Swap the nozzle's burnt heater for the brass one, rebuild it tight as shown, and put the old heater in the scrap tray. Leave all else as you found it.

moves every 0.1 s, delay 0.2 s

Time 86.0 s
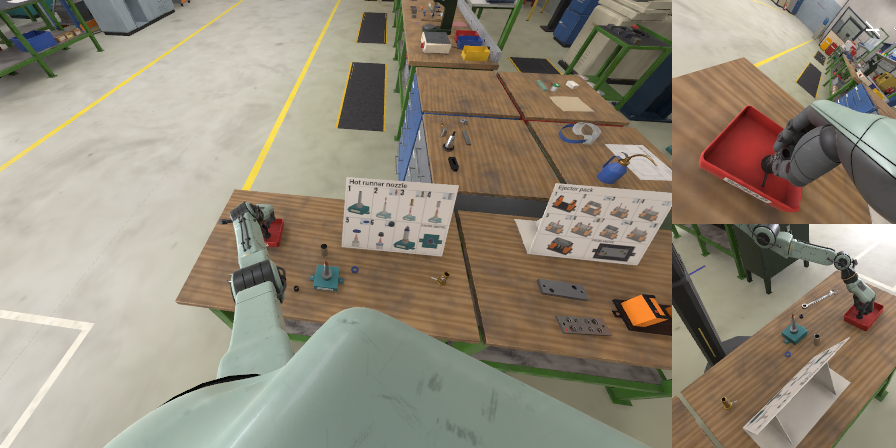C552 R426720414500600500507500600012t519539648i531569650m508571649r487552568e460634309 E438552

hold
Rt501507499i499496499m500497499
Rt500501500i500499500m500499500
Rt500499500i500501500m500501500
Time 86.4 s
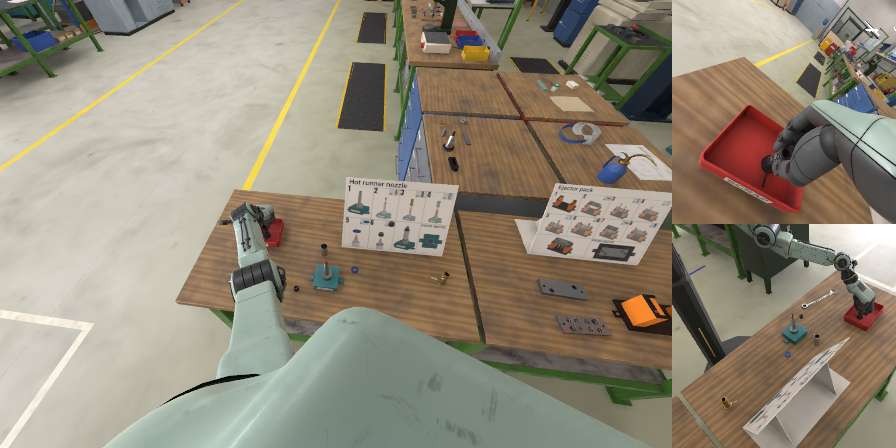C552 R426720414500600500508500600012t519539648i531569650m508571649r487552568e460634309 E438552

R500499500
Ri500501500m500501500
Rt500499500i500501500m500502500
Rt500496500i500506500m500506500r500500501
Rt501491500i499513500m500510500r500498505
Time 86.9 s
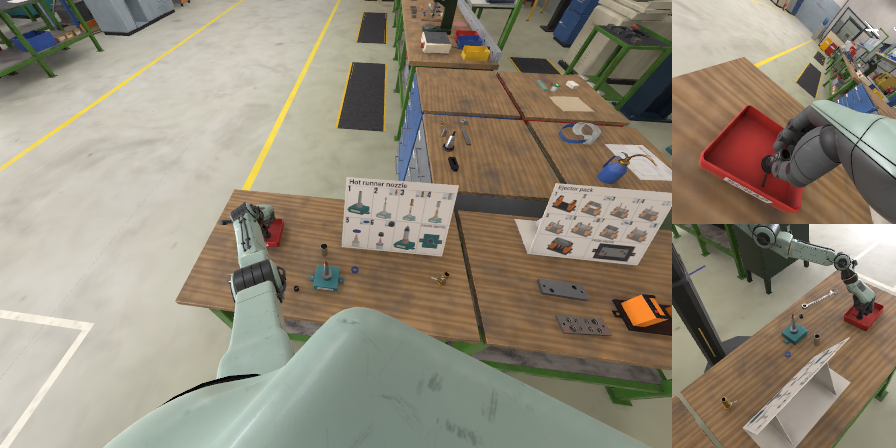C552 R426720414500600500507500600016t519537649i531571650m508573650r487552568e460634309 E438552

Rt501489500i500513500m500511500r500497508
R500498500t501493500i500509500r500497508
R500488500t500498500r500499506
R501477500r500500504
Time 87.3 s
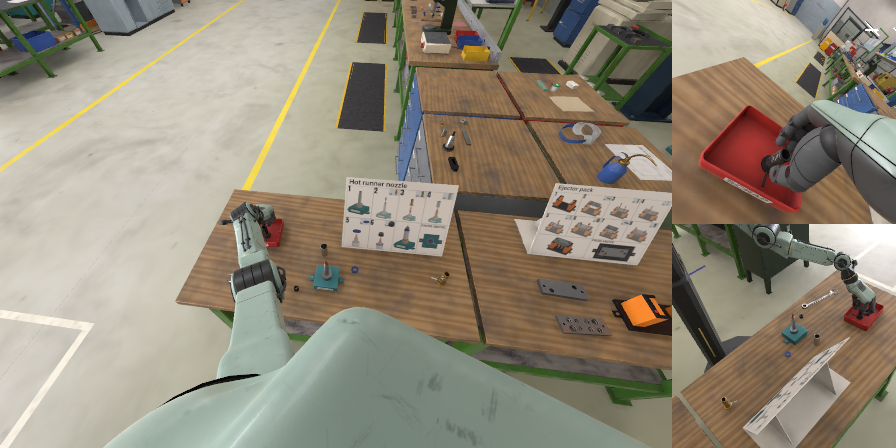C552 R426720414500600500507500600038t519527649i531584650m508584650r487549574e460634309 E438552

R505469499500501500500
R510467496500502500500r500500501
R522476492500505500500
R536489489499508500500m501500500
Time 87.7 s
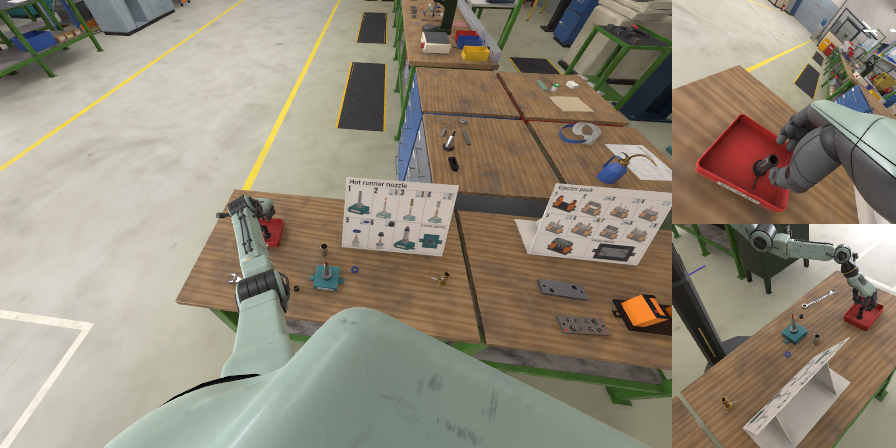C552 R427709414500600501509500600040t519527649i531586650m508586650r487549579e462638305 E438552

R547497486499509500500
R554499485499511500500
R557501483499512499500
R557500482500512499500
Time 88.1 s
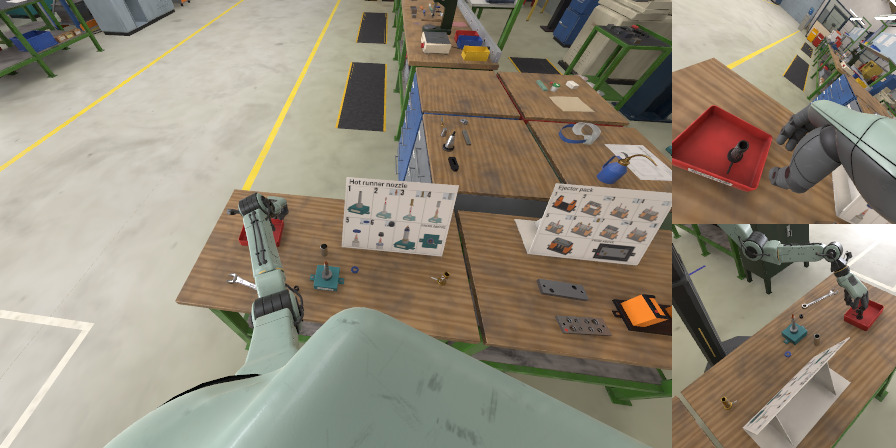C552 R444703408499600500520500598040t519527649i531586650m508586650r487549579e470647297 E438552

R557500482500512499500
R558501483499512499500
R559501483499512500500
R558500483499512500500
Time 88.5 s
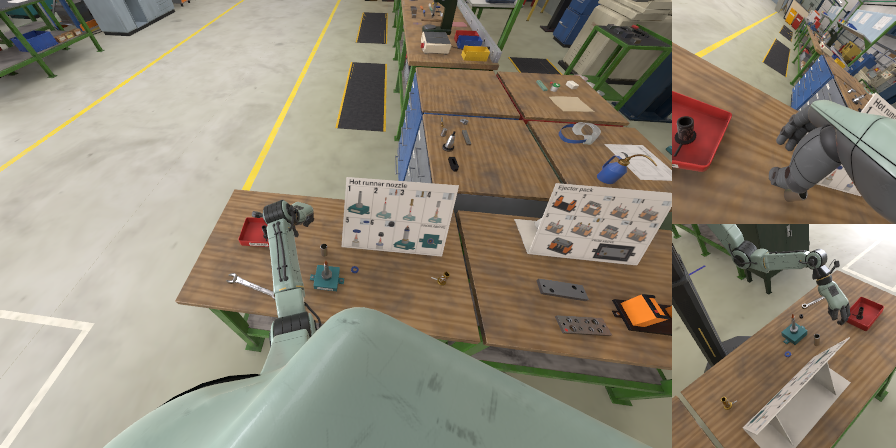C552 R469703401500600501538499592040t519527649i531586650m509586650r487549579e479656288 E438552

R558500483499512499500
R558500483499512499500
R557500483500512499500
R558500482500512499500
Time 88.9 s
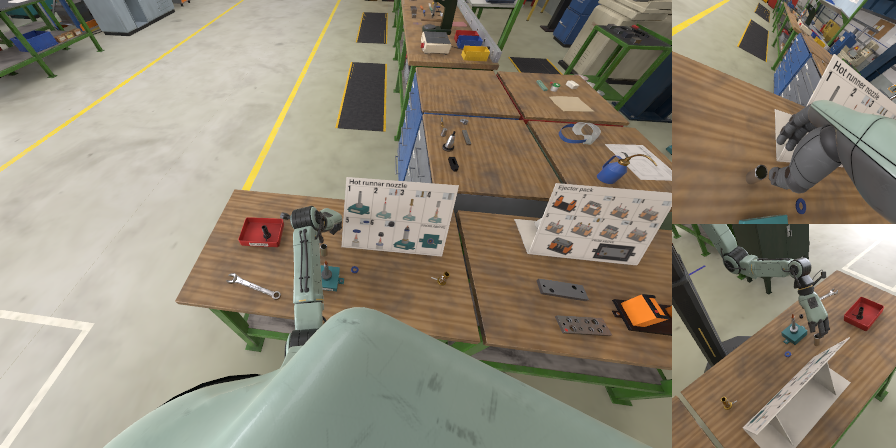C552 R495703393499600500554500584040t519527649i531586650m509586650r487549579e488660281 E438552

R557500483499511499500
R557500483499512499500
R557499483500512499500
R557499483500512499500
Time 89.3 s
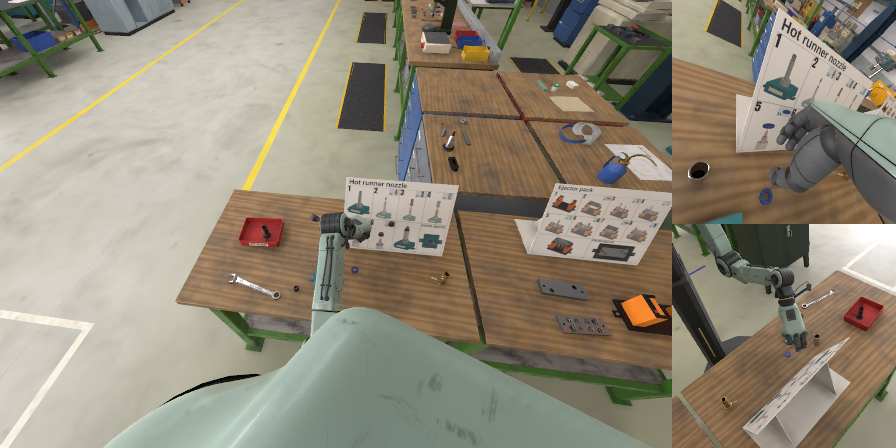C552 R521703386499600500568500573040t519527649i531586650m509586650r487549579e495662277 E438552

R557500483500512499500
R557500483500512499500
R557499483499512500500
R557499483499511500500
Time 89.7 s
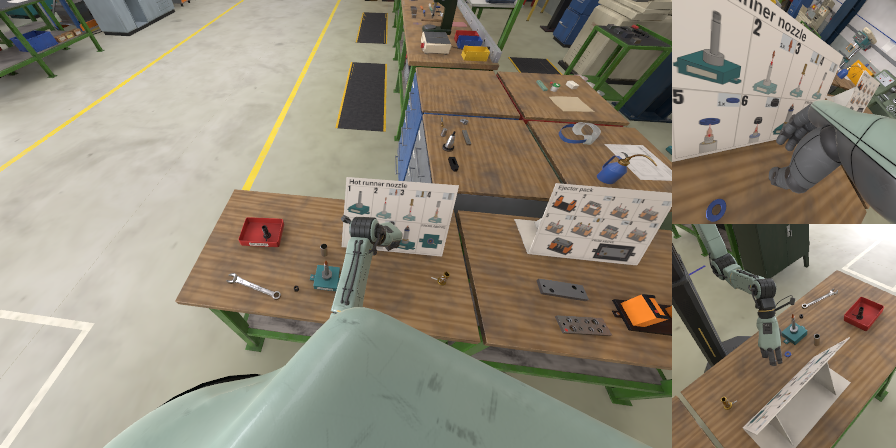C552 R546703378500600500581500559040t519527649i531586650m509586650r487549579e501662275 E438552

R557499483500511499500
R556499483500512499500
R556498483500512499500
R556499483500512499500
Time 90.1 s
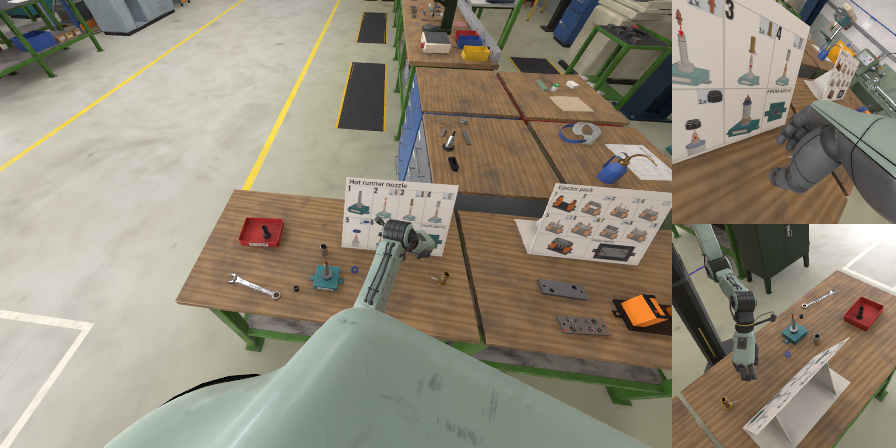C552 R572702370499600500590501544040t519527649i531586650m509586650r487549579e509661276 E438552

R553499484500511499500
R548499486500510499500
R536499489500507499500
R523499493500505498500
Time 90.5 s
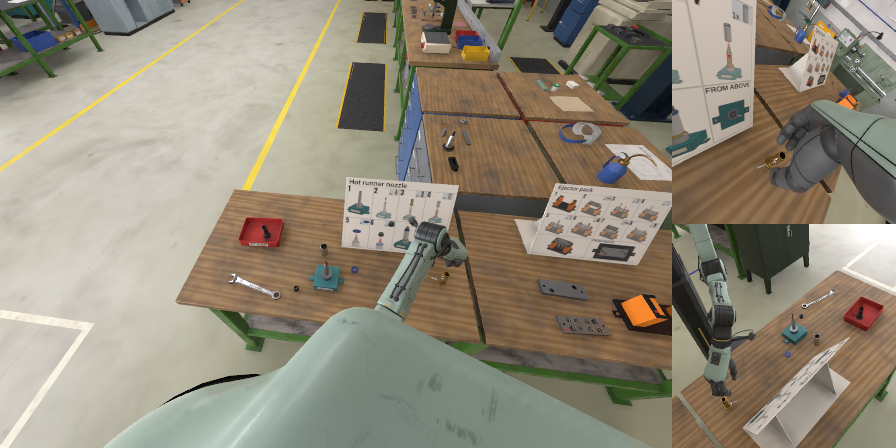C552 R596702363499600500596501528040t519527649i531586650m509586650r487549579e519657279 E438552

R512499496
R504500499500501499500
hold
hold
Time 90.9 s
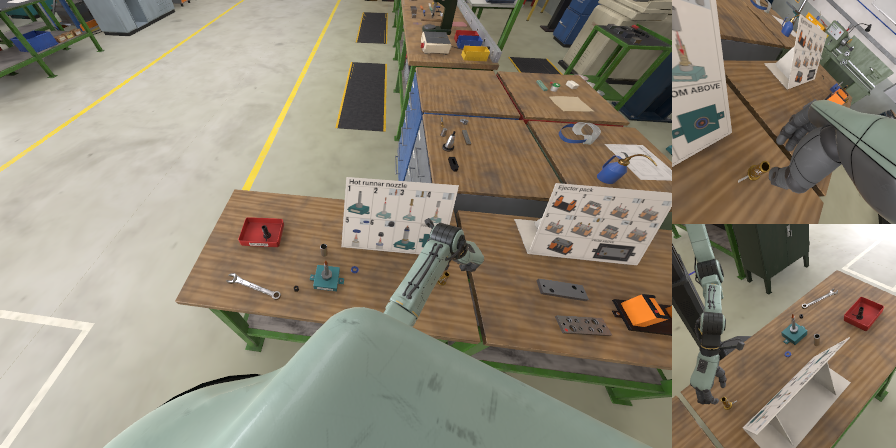C552 R605702360500600500598500522040t519527649i531586650m509586650r487549579e525654281 E438552

hold
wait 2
R499509499
R498519499
R498526499
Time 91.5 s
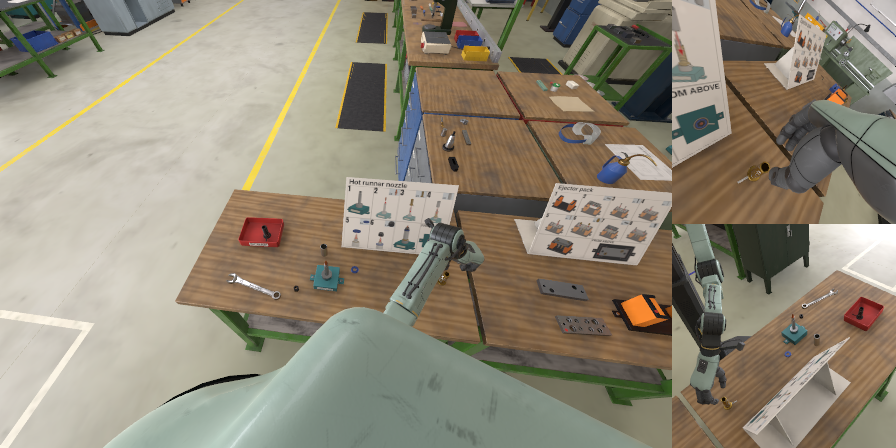C552 R605702361500600500598500521040t519527649i531586650m509586650r487549579e525654281 E438552

R498528500
R499527500
R499523500
R500517500
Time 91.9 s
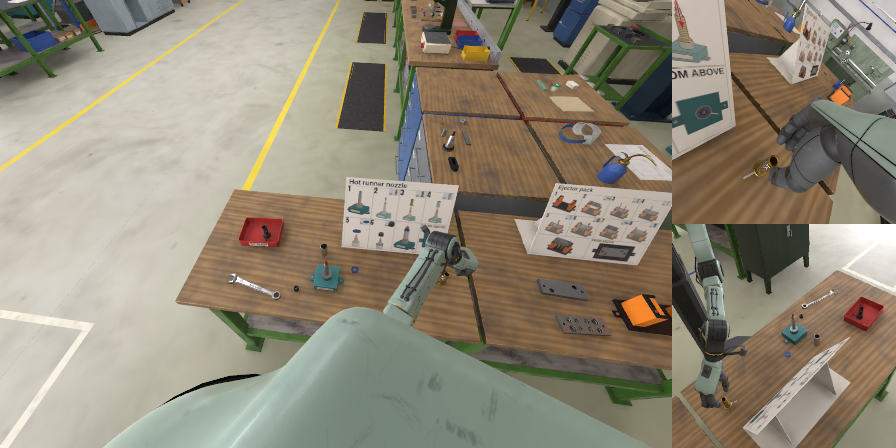C552 R605712360500600500598500521040t519527649i531586650m509586650r487549579e524654281 E438552

R500512500
R500506499500500500500
hold
hold
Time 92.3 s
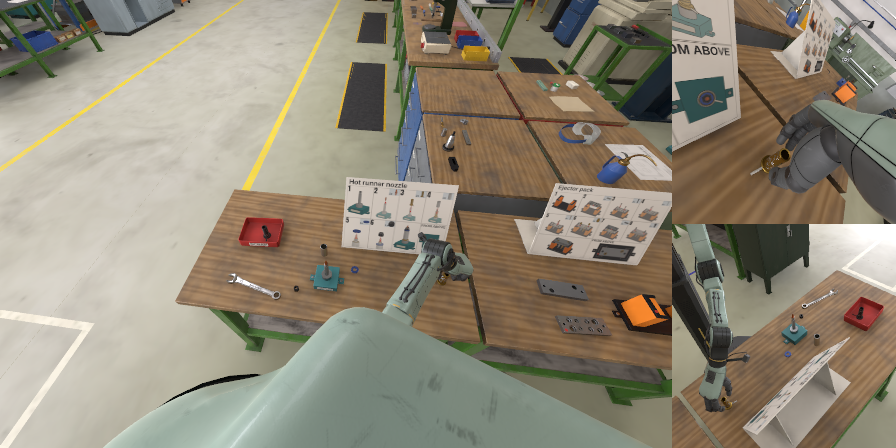C552 R605720360500600500598500521040t519527649i531586650m509586650r487549579e525654281 E438552

Rt500502500i500498500m500499500
Rt500505500i500495500m500495500
hold
Rt500504500i500495500m500495500
Rt500504500i500495500m500495500
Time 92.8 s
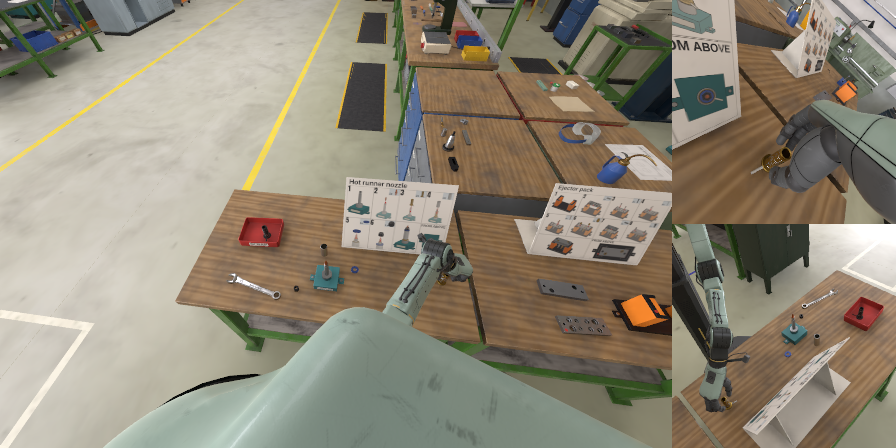C552 R605721360500600500598500521036t519529649i531584650m509584650r487549579e525654281 E438552

Rt500504500i500495500m500495500
Rt500504500i500495500m500495500
Rt500504500i500495500m500495500
Rt500504500i500495500m500495500
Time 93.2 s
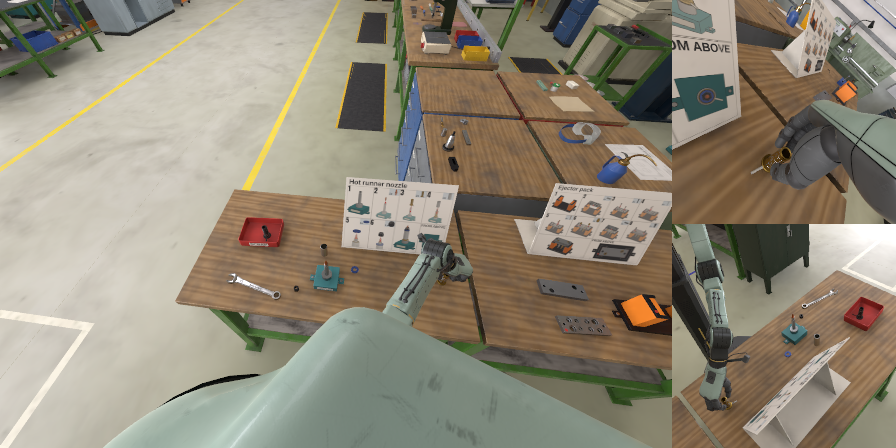C552 R605721360500600500598500521024t520534649i531577650m509578650r487549579e525654281 E438552

Rt500504500i500494500m500495500
Rt500499500i499494500m499500500
Rt500503499i499498499m499498499
Rt501510497i499497498m500496498r500500498
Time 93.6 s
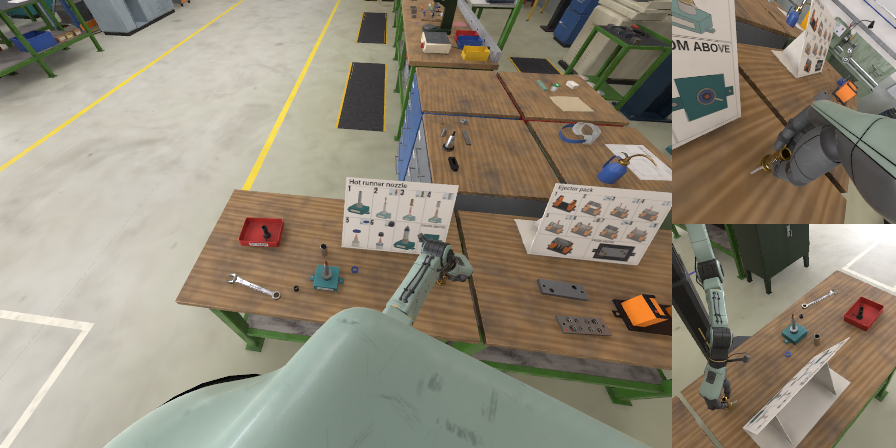C552 R605721360500600500598500521016t520537649i531572650m509573650r487549579e525654281 E438552

Rt501514496i499497498m500495498r500500496
Rt501510498m500496499
Rt501510497i499495498m500495498r500500497
Rr500500497
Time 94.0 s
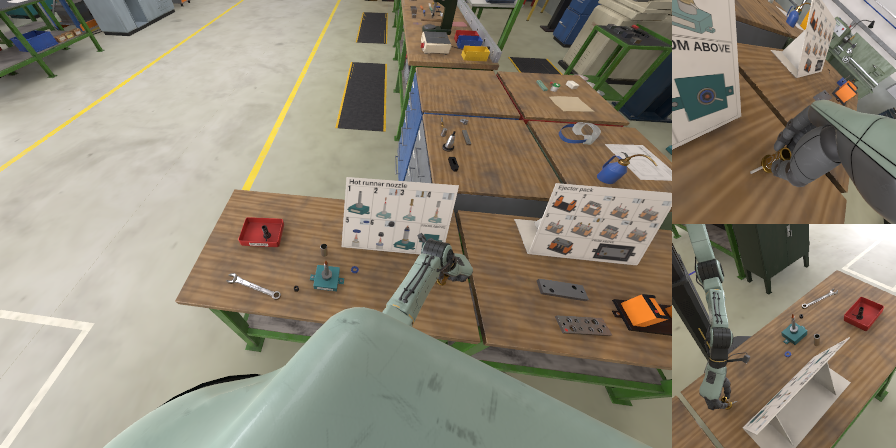C552 R605721360500600500598500521014t520539648i531571650m508572650r487549577e525654281 E438552

Rr500500497
Ri499495499r500500497
R500498500r500501497
R500494500
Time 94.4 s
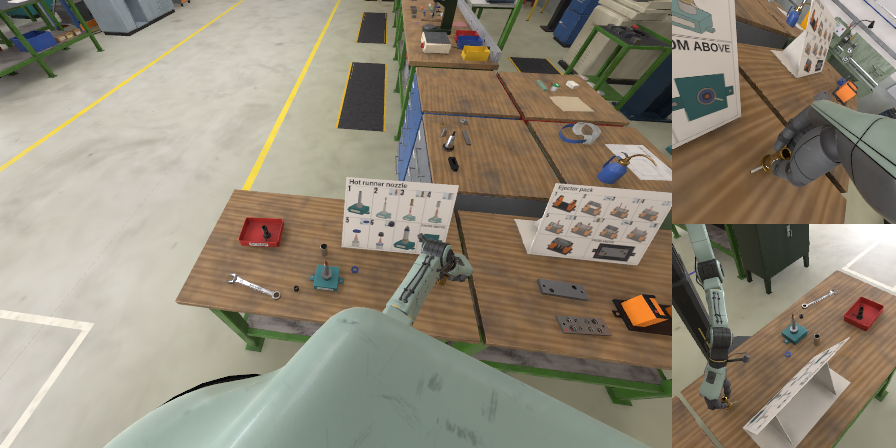C552 R605721360500600500598500521013t520539648i531571650m508572650r487549573e524654281 E438552

R499488500500499500500t500510498r500501497
R495480500500497500500
R489475500500493500500
R476478501500485500500t500512497i499494498m499495498r499502499
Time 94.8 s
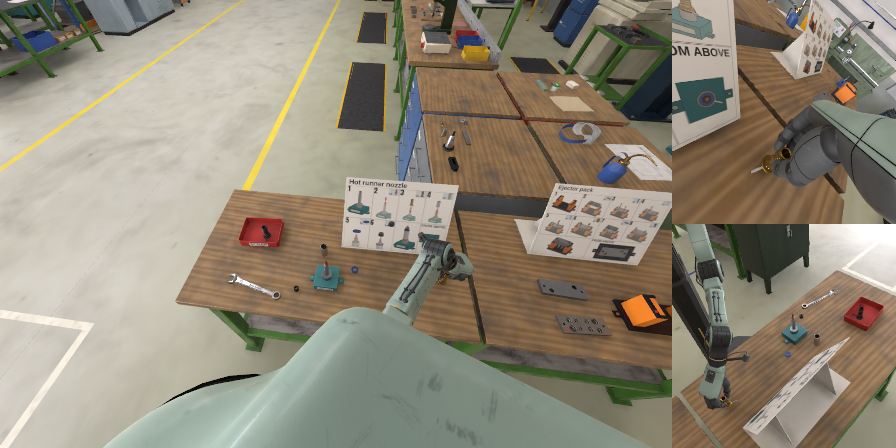C552 R605718360500600500598500522013t520539648i531571650m508572650r487550570e524654280 E438552

R464483501500478500500t501513496m499494498
R456486500500473501500t501514495i499493497m499493497r500501499
R452486500500470501500
R451486501500469501500
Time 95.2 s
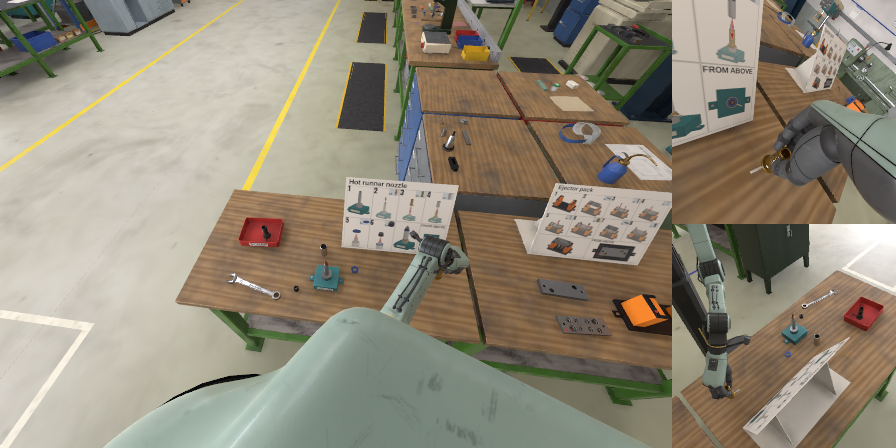C552 R594709360501600500591499542013t520539649i531571650m508572650r486552568e518659274 E438552

R451486501500469501500t501513496
R451486501500469501500
R451487501500469501500
R451486501500468501500
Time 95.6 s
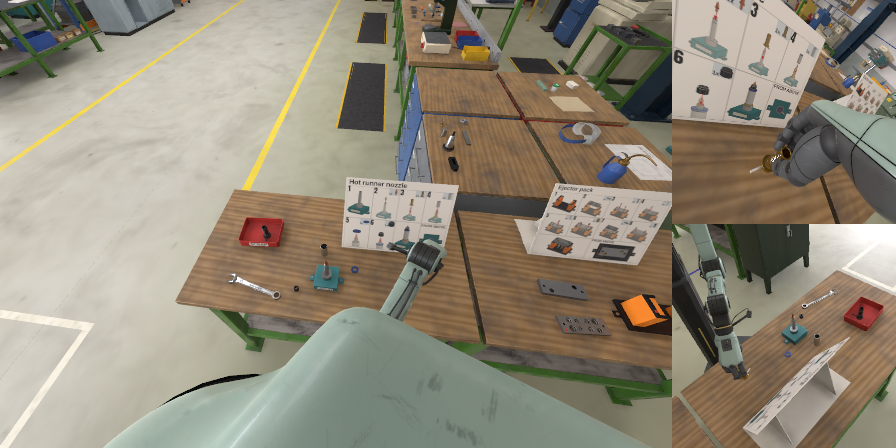C552 R573703361501600500562499578012t520540648i531571650m507571649r486552567e510664265 E438552

R450486501499468502500
R450486501499469502500
R451486501500469501500
R451486501500469501500
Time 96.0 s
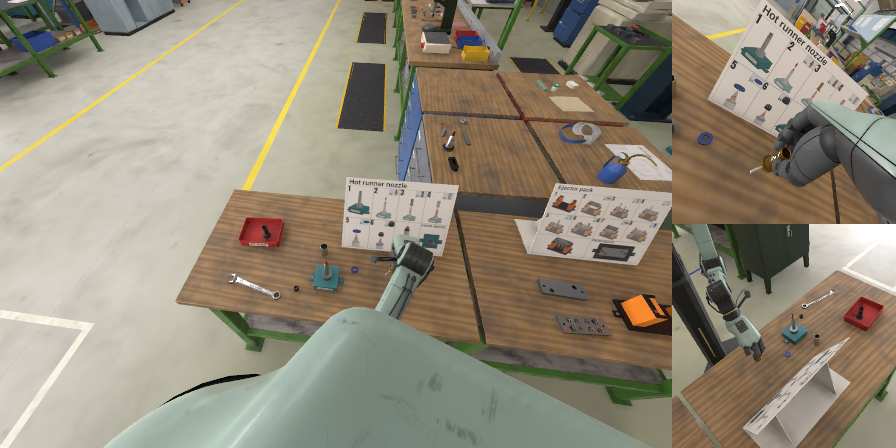C552 R551696361501600500518500598012t520540648i531571650m507571649r486552567e507666261 E438552

R451486501499469502500
R451486502499469502500
R451486502499469502500
R451485502499469501500
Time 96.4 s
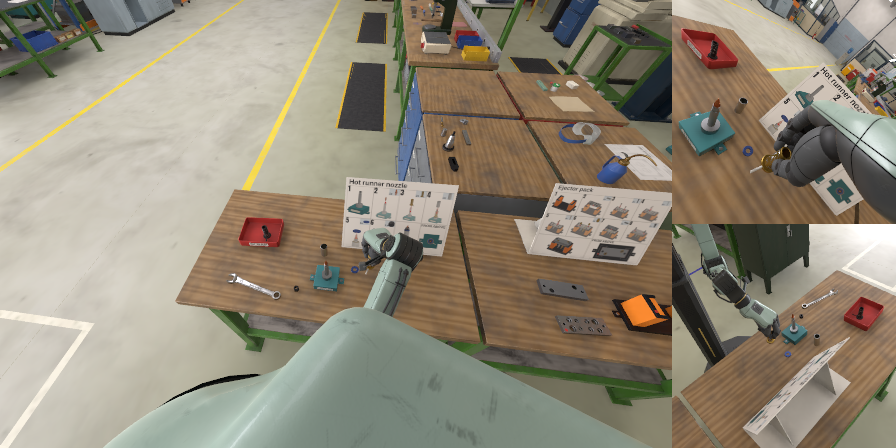C552 R530690361501600500472500596012t520540648i531571650m507571649r486552567e505666263 E438552

R451485501500469501500
R455486501500471502500
R461489501499475502500
R471491501499482501500
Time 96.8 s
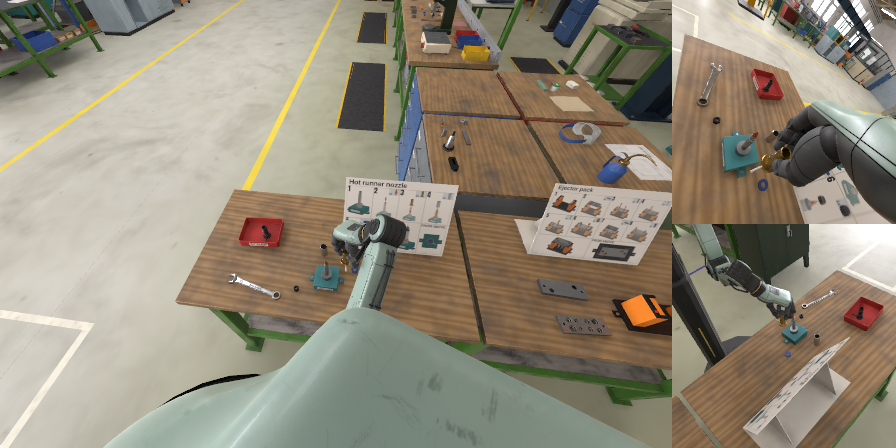C552 R508684362501600501431501572012t520540648i531571650m507571649r486552567e504664270 E438552

R481494501499488501500
R490497500499494501500
R496498500500498501500
hold
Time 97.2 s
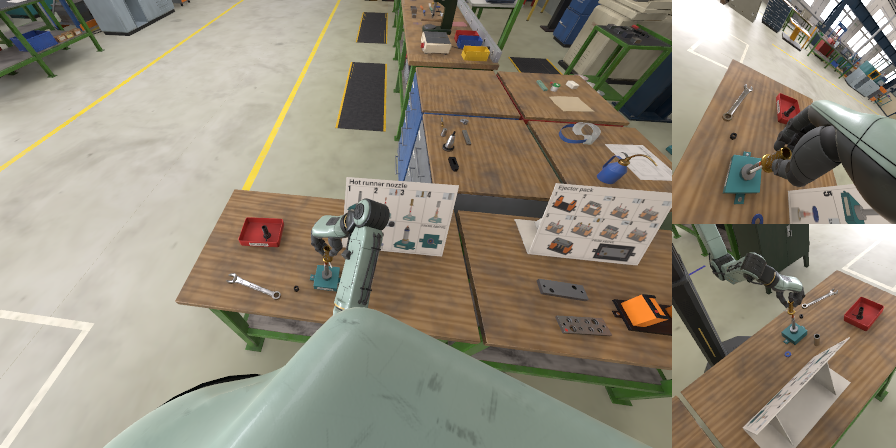C552 R494680362501600500413501549012t520540648i531571650m507571649r486552567e503661277 E438552

hold
hold
hold
Rt500513496
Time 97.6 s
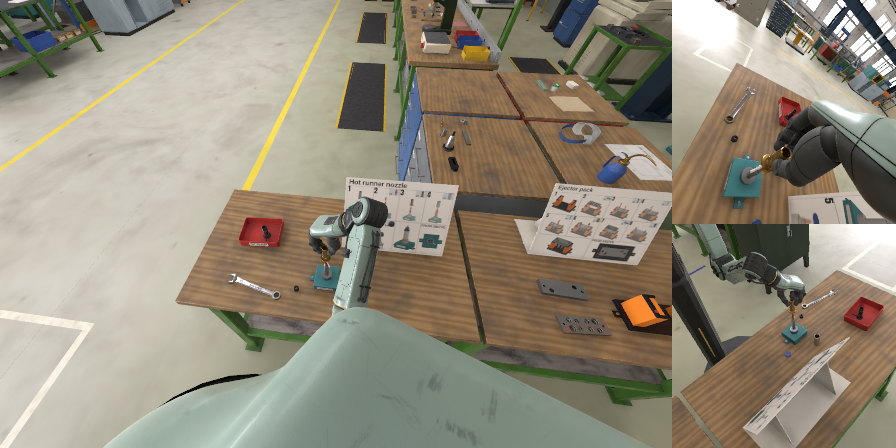C552 R493680362500600500412500548012t520540648i531571650m507571649r486552567e503661278 E438552

hold
hold
R500511500
R499522500
R499524499
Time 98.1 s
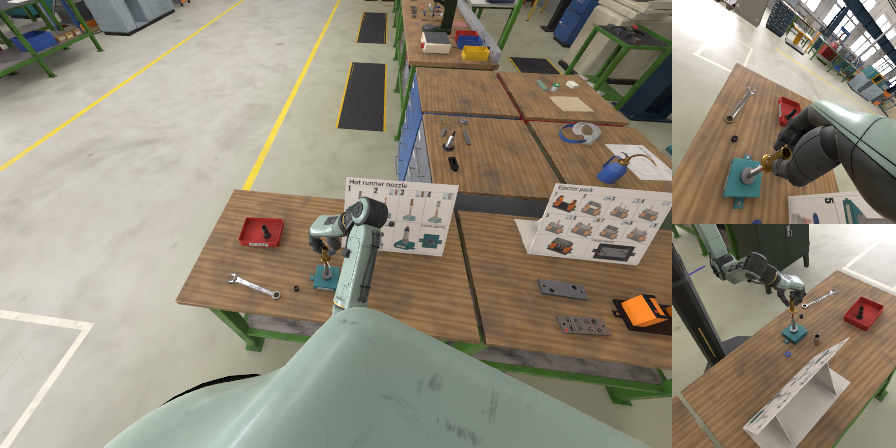C552 R493680362500600500412500548012t519540648i531571650m507571649r486552567e503661278 E438552

R500521499500499500500
R500518500500494500500
R500517500501488500500
R500521500501480500500
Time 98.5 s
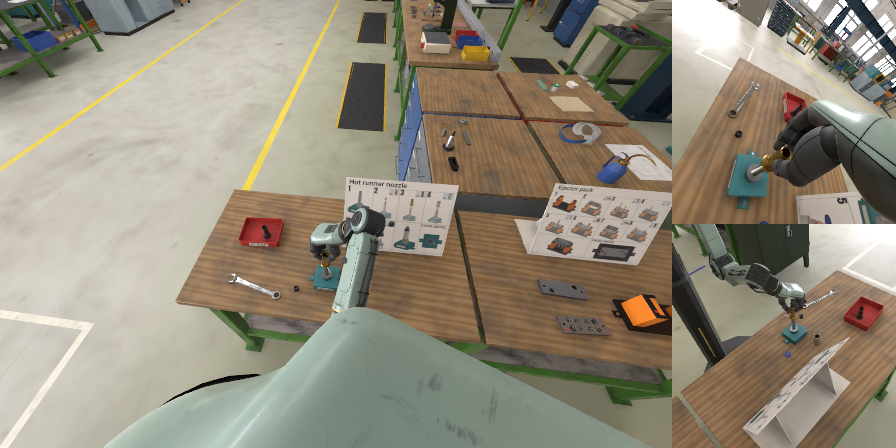C552 R493691362500600499411500546012t519540648i531571650m507571649r486552567e502662275 E438552

R500526500500473500500
R500526500500473500500
R500522500500477500500
R499517500500487500500
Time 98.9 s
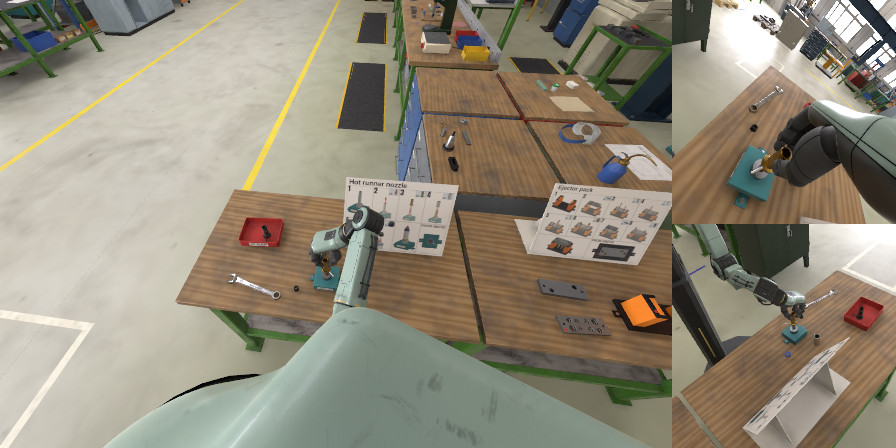C552 R493701362500600500401500514012t519539648i531571649m507571649r486552567e503660280 E438552

R499512500500495500500
R499506500
R499501500
hold
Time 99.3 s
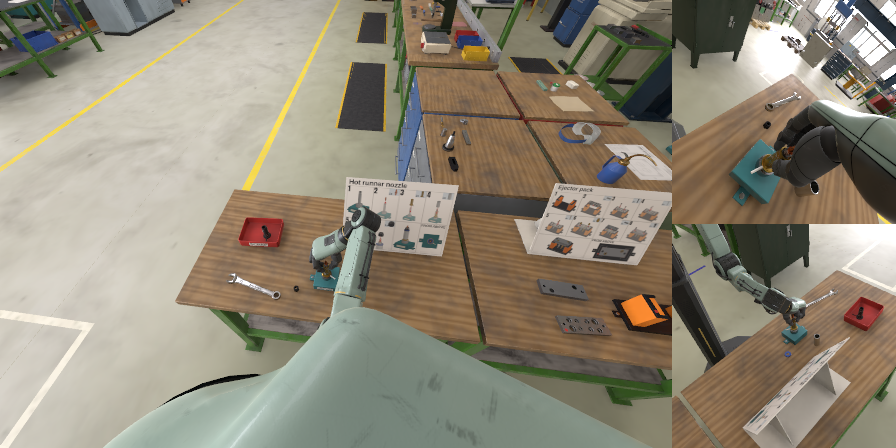C552 R493708362500600500400500496012t519539648i531571649m507571649r486552567e503657285 E438552

hold
Rt500507498i499497499m500497498
Rt500501500i500499500m500499500
Rt500499500i500501500m500501500
Ri500501500m500501500
R500499500t500500499i500501500m500501500
Ri500502500m500502500
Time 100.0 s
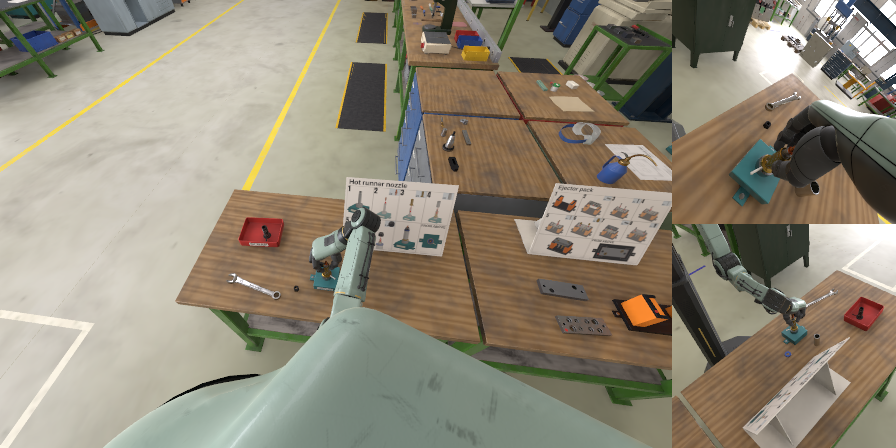C552 R493708362500600500400500496016t519537648i531572650m507572649r486552567e503657285 E438552

Rt500496500i500505500m500505500r500500501
Rt500491500i500510500m500510500r500498505
Rt500489500i500511500m500511500r500497508
Rt500499500i500502500m501502500r500497508
R500492500500503500500t500500501i499501501m501501501r500499506
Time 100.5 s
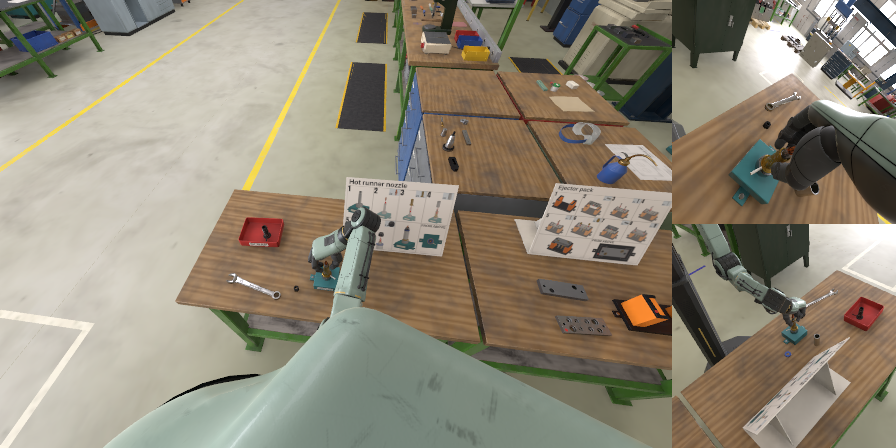C552 R493708362500600500400500496025t519533648i531577650m507577649r487551569e503657285 E438552

R500482500500507500500t500498501i499504501m500504501r500500504
R500471499500511500500t500495500i500506500m500507500r500500503
R500462499500514500500m500505500
R499467508500517500500
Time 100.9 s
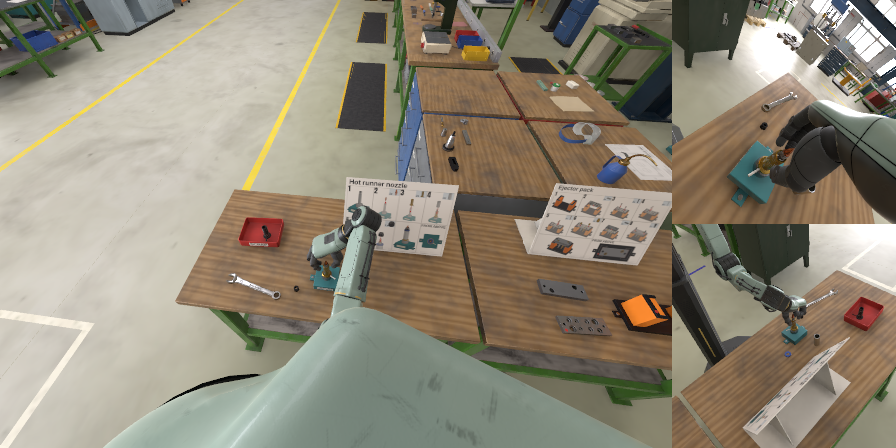C552 R493704362500600500400500502035t519528649i531583650m508583650r487548578e503658284 E438552

R498481520499519500500i500501500
R496499533499520500500
R495515542500520500500
R494523543501519500500
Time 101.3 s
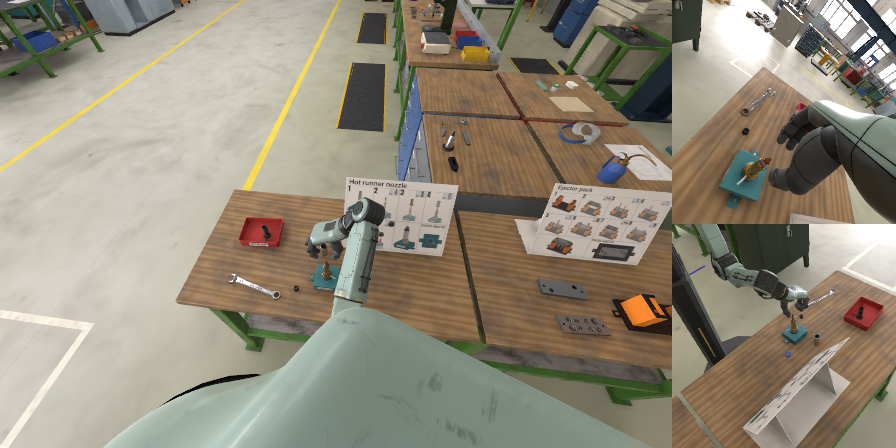C552 R493692365500600500403500523044t519525648i531587650m508588650r487548579e503658284 E438552

R495523541501518500500
R496518533502514499500
R497512522502510499500
R498508512502506500500
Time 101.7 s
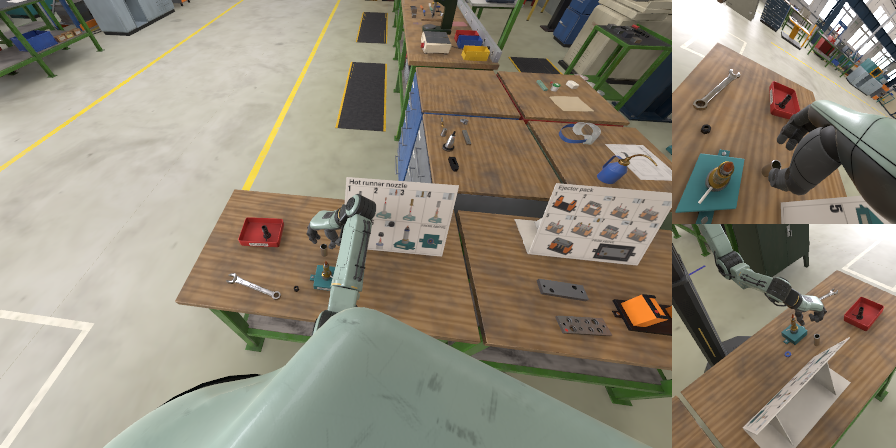C552 R490700384499600498416500554044t519524648i531587650m508588650r487548579e502655290 E438552

R499503505
R500501501
R500500500
R500500500
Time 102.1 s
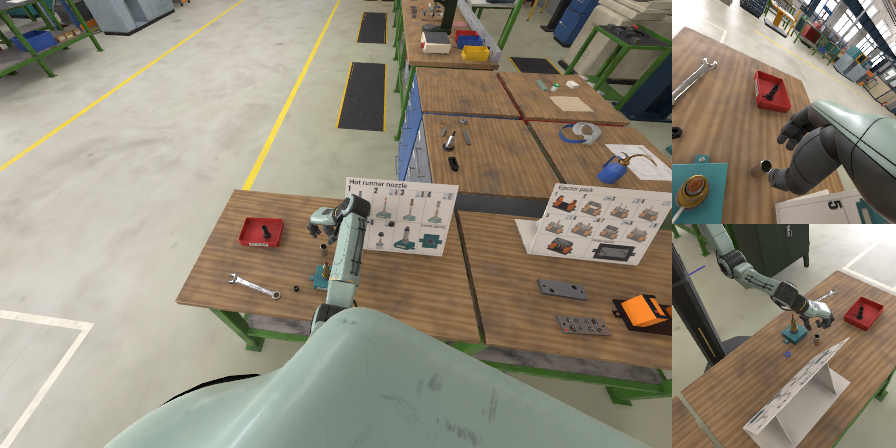C552 R489703391500600500421500562044t519524648i531587650m508588650r487548579e502653292 E438552

hold
hold
R500509500
R500519500
R500526500
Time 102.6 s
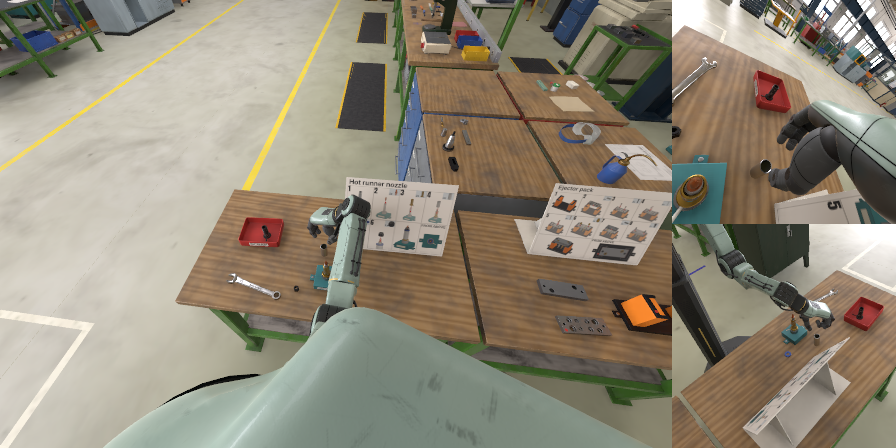C552 R489703391500600500421500562044t519524648i531587650m508588650r487548579e502653292 E438552

R500528501
R500527500
R501523500
R501517499
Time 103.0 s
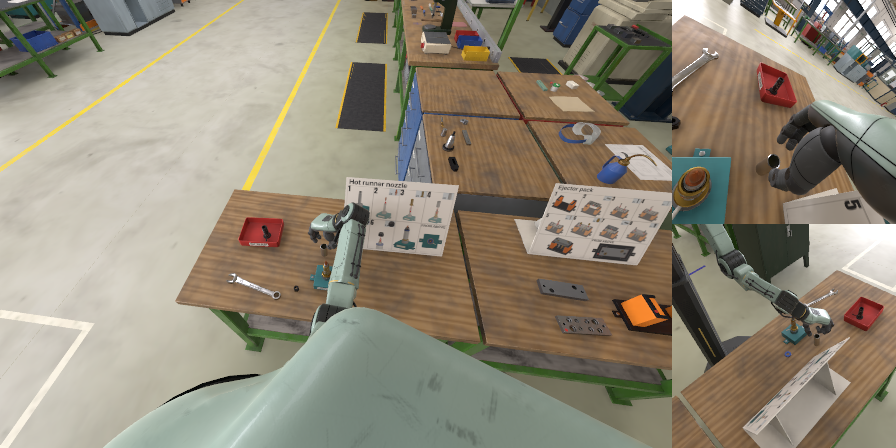C552 R489714391500600500421500562044t519524648i531587650m508588650r487548579e502653292 E438552

R500511499
R499506500
hold
hold
